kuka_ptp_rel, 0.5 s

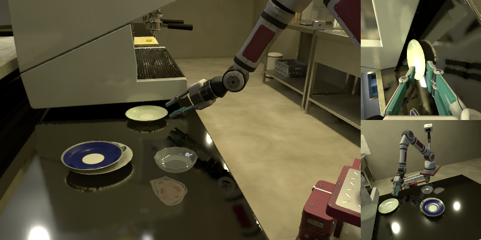R joints 116 41 16 113 -31 -30 -85, 258 -665 55, 17 -83 -52, -11 51 -85, 26. Torso joints 319. Camera 1027 -72 416, -74 -55 -38, -59 81 0

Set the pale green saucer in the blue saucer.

PTP_REL {A1 -2.30, A2 4.86, A3 0.02, A4 -6.04, A5 2.30, A6 1.58, A7 -1.77}
GRIP(23.3)
